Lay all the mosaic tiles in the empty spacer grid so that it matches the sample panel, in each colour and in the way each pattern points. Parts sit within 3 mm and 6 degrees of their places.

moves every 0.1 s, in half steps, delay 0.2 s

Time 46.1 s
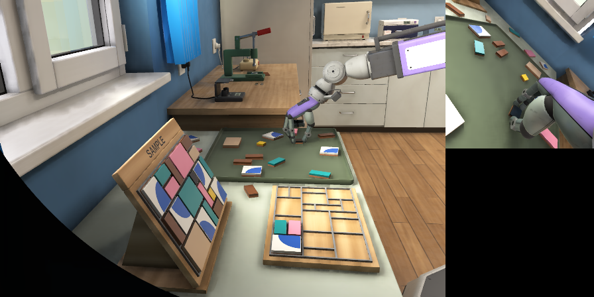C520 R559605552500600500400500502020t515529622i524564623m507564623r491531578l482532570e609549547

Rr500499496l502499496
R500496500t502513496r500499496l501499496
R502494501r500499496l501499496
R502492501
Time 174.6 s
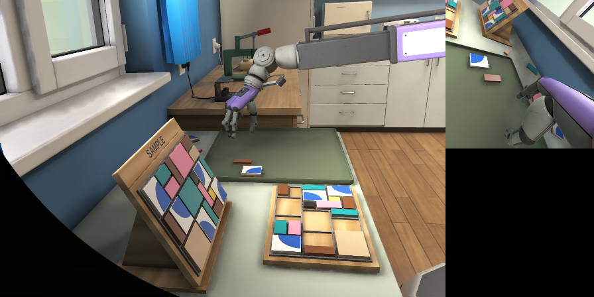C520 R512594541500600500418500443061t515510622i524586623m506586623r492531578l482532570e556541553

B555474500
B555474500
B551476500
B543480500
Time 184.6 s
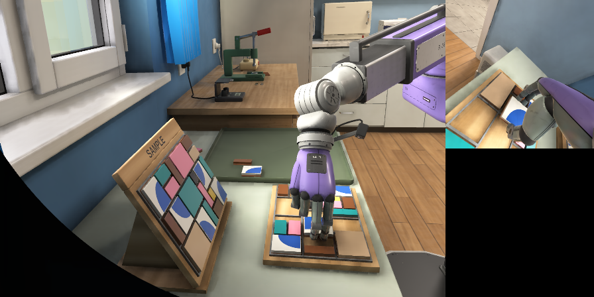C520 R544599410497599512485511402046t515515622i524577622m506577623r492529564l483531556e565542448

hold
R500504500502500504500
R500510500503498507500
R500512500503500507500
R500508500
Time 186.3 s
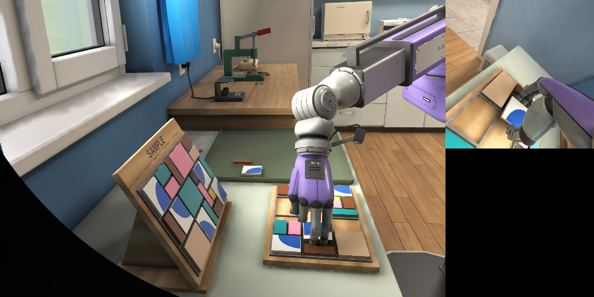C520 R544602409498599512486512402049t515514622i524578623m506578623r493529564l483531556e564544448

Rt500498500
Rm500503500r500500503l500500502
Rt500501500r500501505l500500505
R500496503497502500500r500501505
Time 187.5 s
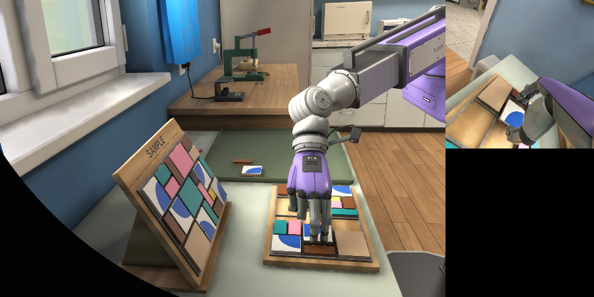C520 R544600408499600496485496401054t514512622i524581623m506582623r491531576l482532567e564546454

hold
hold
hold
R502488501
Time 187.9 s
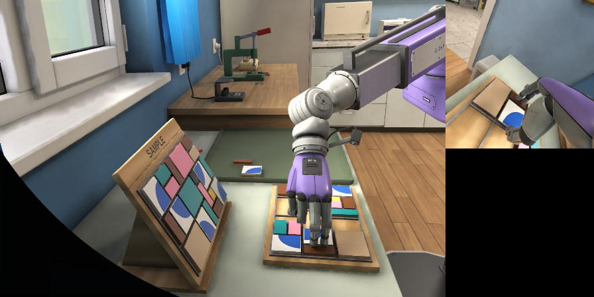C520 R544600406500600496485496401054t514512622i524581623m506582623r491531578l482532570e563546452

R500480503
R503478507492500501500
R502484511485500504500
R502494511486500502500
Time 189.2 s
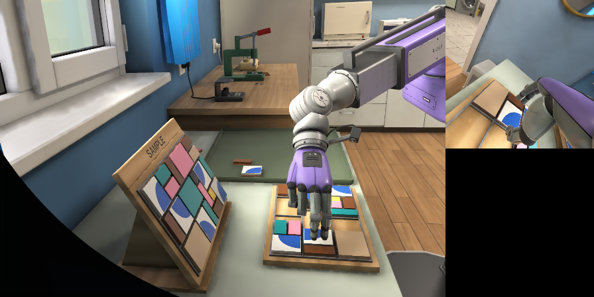C520 R544598407498599487485487402054t514512622i524581623m506582623r491532578l482532570e565547457

R501500498
R501498496
R499498494
R499498494
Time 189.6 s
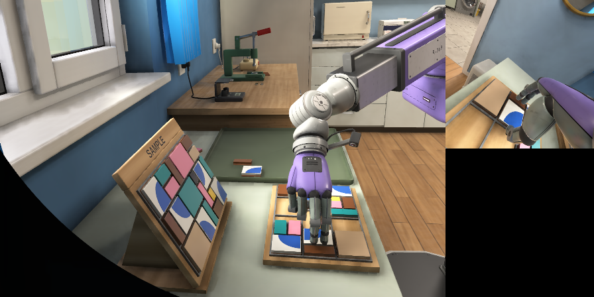C520 R544600406498599487485487402054t514512622i524581623m506582623r491532578l482532570e565549456

hold
R501498498t501501500
hold
hold
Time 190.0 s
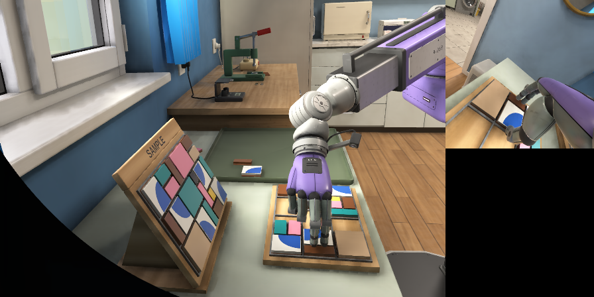C520 R544600405498599487485487402055t515512622i524581623m506582623r491532578l482532570e564549455

R500484500t501502500
R498470506
R489462526500506500500
R477464554501512498500t500499500i500502501m500501500
R462470583501518498500t500496500i500504501m500504500
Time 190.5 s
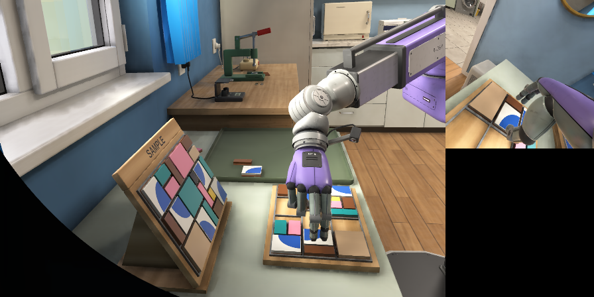C520 R543596406498599487484487402053t515513622i524581623m506582623r491532578l482532570e564546455

R452480603503522500500
R446488619503526500500
R444492622504526498500
R438496627506526499500
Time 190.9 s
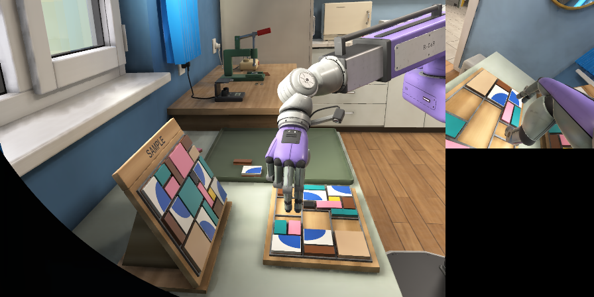C520 R534591423497599489471488405060t515510622i524585623m506586623r491532578l482532570e562541468

R434498627506526499500
R429500619506526499500
R422500616506526499500
R412502612506524499500
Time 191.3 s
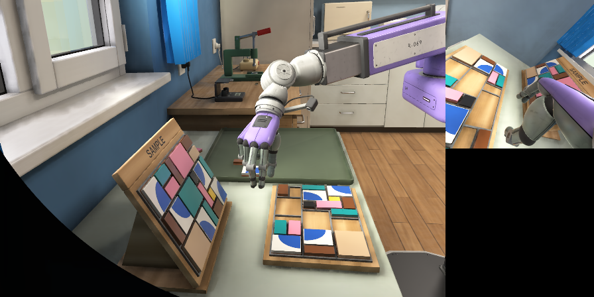C520 R521591449496600492454491412061t515510622i524585623m506586623r491532578l482532570e556540487

R407504606506524499500
R401506597504524498500
R394506589504522498500
R387508582506520499500
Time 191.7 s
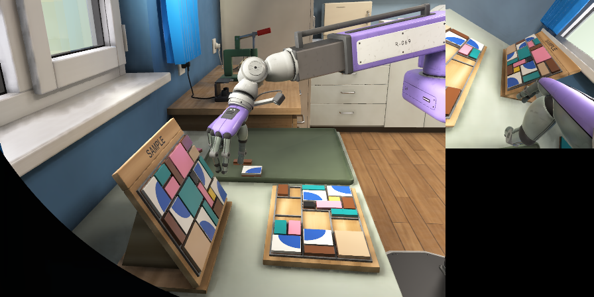C520 R502592471497600495439494421061t515510622i524585623m506586623r491532578l482532570e544539503

R380510575506520499500
R379512565503518500500
R376514560503518500500
R382514550503516500500
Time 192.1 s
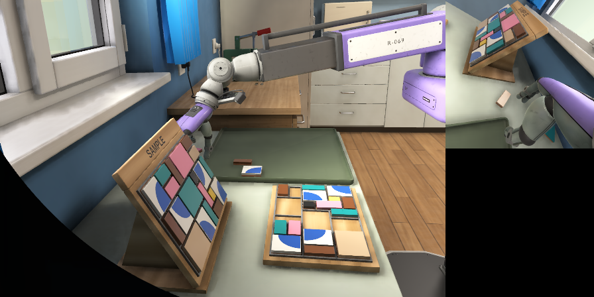C520 R478594487499600498428498431061t515510622i524585623m506586623r491532578l482532570e524541513

R394514540503514500500
R415516531502510501500
R436516521502508501500
R460514511
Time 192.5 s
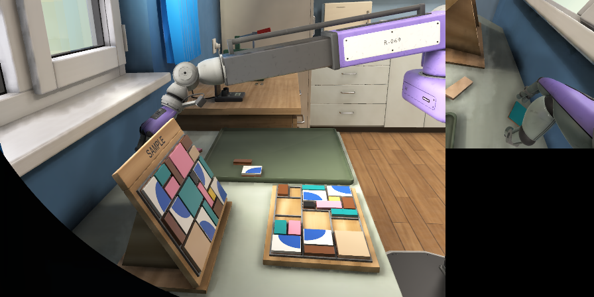C520 R455597497500600499421500439061t515510622i524585623m506586623r491532578l482532570e502543519

R481510506
R496506502
hold
R502498501
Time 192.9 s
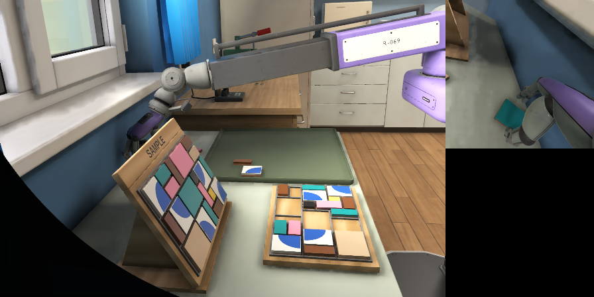C520 R447600499500600500419500441061t515510622i524585623m506586623r491532578l482532570e493546521

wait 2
R500512500500502500500
R500528500
R502530501
R502520501
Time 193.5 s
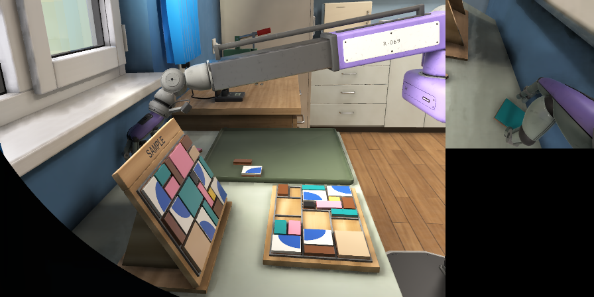C520 R447602499500600500419500441061t515510622i524585623m506586623r491532578l482532570e493548520

hold
R502500501
Rt500503500i500503500m500498500
Rt500506500i500500499m500495500
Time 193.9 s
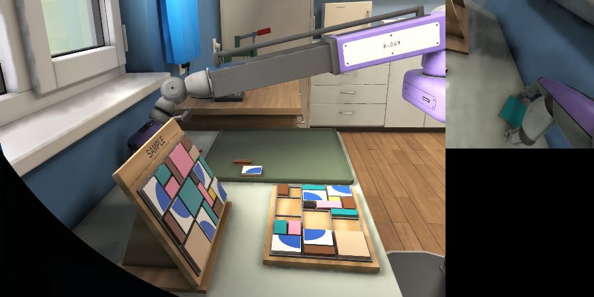C520 R447606499500600500419500442061t515510622i524585623m506586623r491532578l482532570e492552520

Rt500509500i500496500m500491500
Rt500510500i500492500m500495500
Ri500490500m500494500
R502498501t500498499i500501500m500498499
Rt500503499i500501500m500495499r500499497l501500499
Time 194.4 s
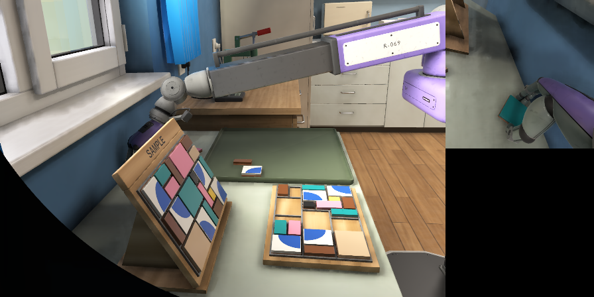C520 R447606499500600500419500442051t515515622i524582623m506579623r491532578l482532570e492552520

R502496501t500508498i499499500m500494498r500499496l502499496
R502494501t500510499
R502490501t500511499i499495500m500492499r500499496l502499496
R502486501m500491499r500499496l501499496
R503480502t500510498r500499496l501499496
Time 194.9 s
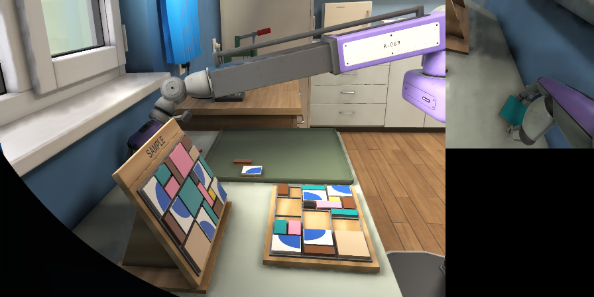C520 R447606499500600500419500442047t516516622i523580623m506578623r491531576l483531566e492552520

R503474502t500511498r500499496l501500496
R502468501r500499496
R502468501r500499496l500500498
R502478501r500499496l500500498
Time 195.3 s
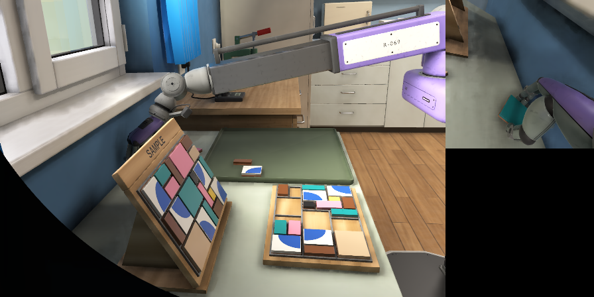C520 R447604499500600500419500442047t515516622i523579623m507578623r491530572l484530562e493549520

hold
Rr500500496l500501499
hold
R503496500
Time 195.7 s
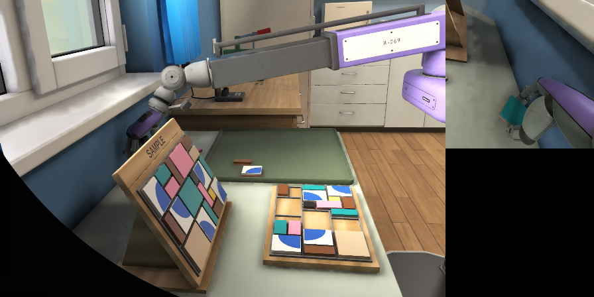C520 R447599499500600500419500442047t515516622i523579623m507578623r492528567l483530558e493545520

R511490498i500497500r500500497l501500500
R523482494500504500500
R545480485500508500500
R565482473500512500500
R585484462502514501500
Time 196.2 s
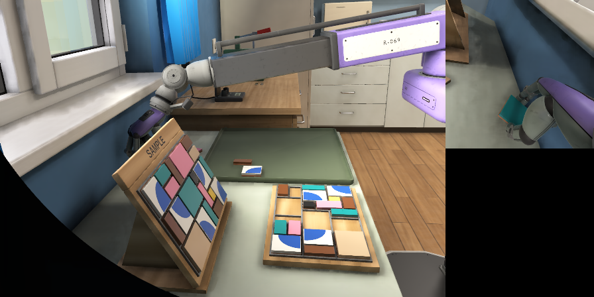C520 R449598498500600500418500442047t516516622i523579623m507578623r492528565l483531556e495544519

R600484455502518501500
R611486446500520500500
R612488441500520500500
R613490435500520500500
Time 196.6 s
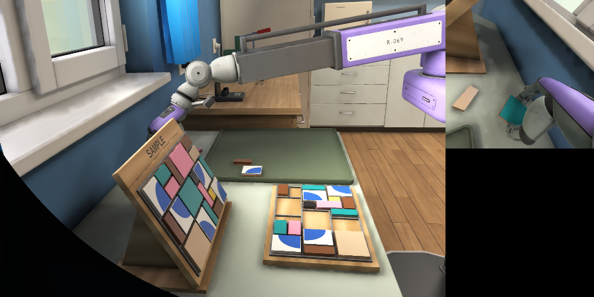C520 R463595492499600501414500450047t515516622i523579623m507578623r492528565l483531556e513541511

R610492433501522498500
R610494430503522500500
R606494428503522500500
R601496424500522500500
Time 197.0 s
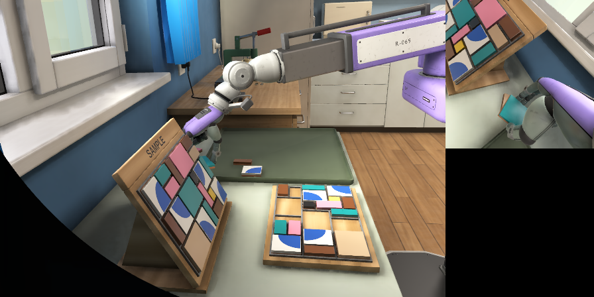C520 R489593478499600501406499465047t516516622i523579623m507578623r492528565l483531556e538539498

R595498423500522500500
R591500422501520498500
R585500423501520498500
R579502421500520500500
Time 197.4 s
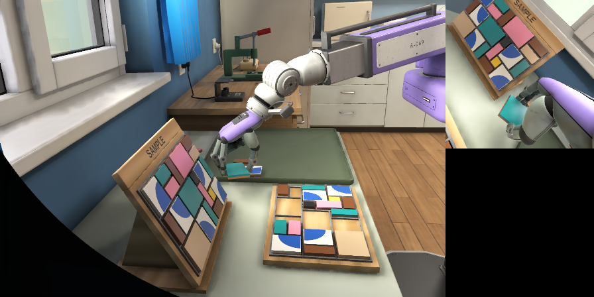C520 R510593462498600502402499481047t516516622i523579623m507578623r492528565l483531556e560539482

R575504421500518500500
R574506418500518497500
R572506418500520497500
R566508419501518498500
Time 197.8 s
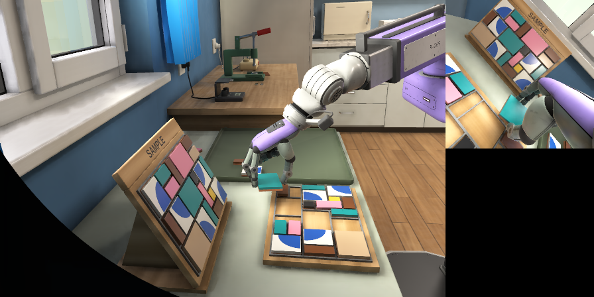C520 R527594446498600503400499495047t515516622i523579623m507578623r492528565l483531556e575540465

R558512424501516498500
R545514439500514500500
R533516452500510500500
R521514470500506497500
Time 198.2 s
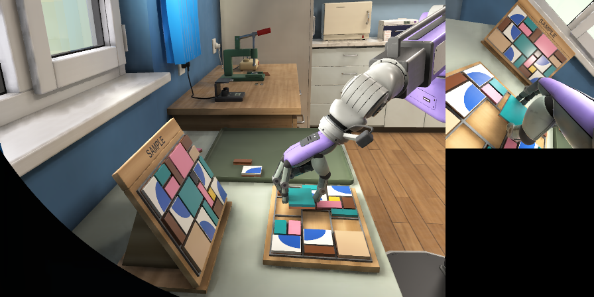C520 R541596429500600504400499508047t516516622i523579623m507578623r492528565l483531556e586541448

R510510485
R502504497
R502500501500500500500
R500498503
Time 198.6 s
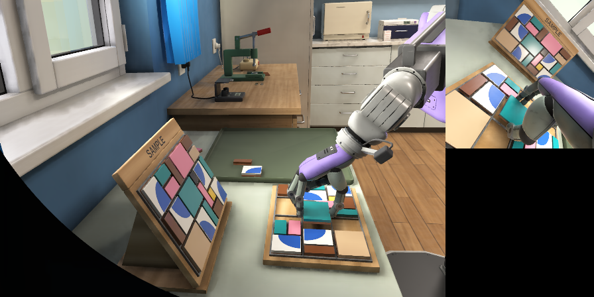C520 R546599422500600504401500514047t516516622i523579623m507578623r492528565l483531556e589544440

hold
hold
R499506502507500505500
R500512500511500508500
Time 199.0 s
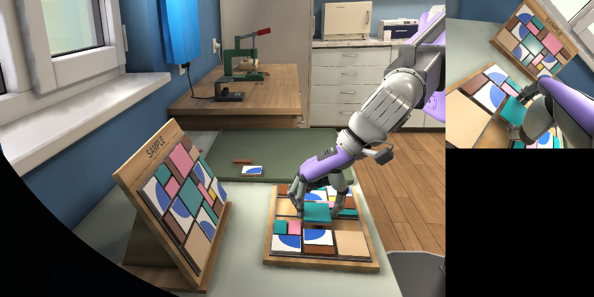C520 R546599422500600504401500514047t516516622i523579623m507578623r492528565l483531556e589544440

R502512501509500509500
R502506501
R502506501
R503506500500500497500
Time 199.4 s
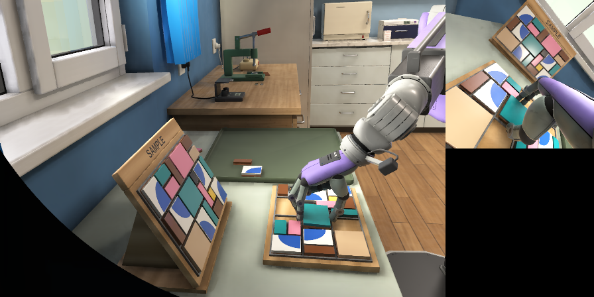C520 R546601422495599509401494514047t516516622i523579623m507578623r492528565l483531556e591547437

R501508498496500492500
R499508502492500490500
Rt499510498i501495499m499491497
R500510503t499508499i501497500m499493498
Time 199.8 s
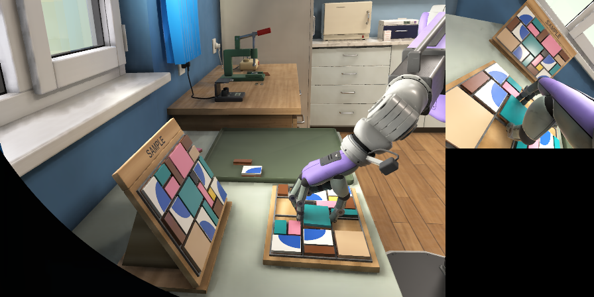C520 R546601422497600508401495514047t516517622i522579623m507578624r492528565l483531556e591547437

Rt500503500i500499500m500498500r500500499
Rt501500500i500500501m501500500r500500499l500500499
R499510502t500499500i500501500m501501500r499500500l499500500
Rm500501500r499500500l500500501
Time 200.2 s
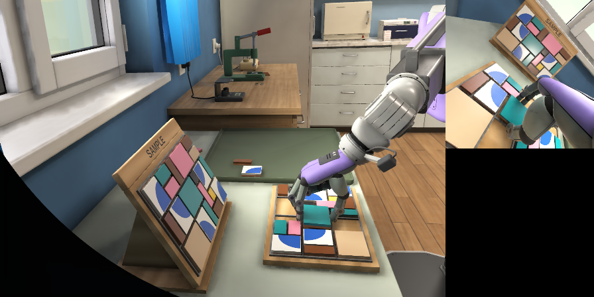C520 R546601422497600506401496514048t515516622i523580623m506579624r492528565l483531556e590547439

Rt500499500i500502500r501500500l500500501
Rt500498500i500504500m500502500r501500500l501500500
Rm500502500
Ri500505500
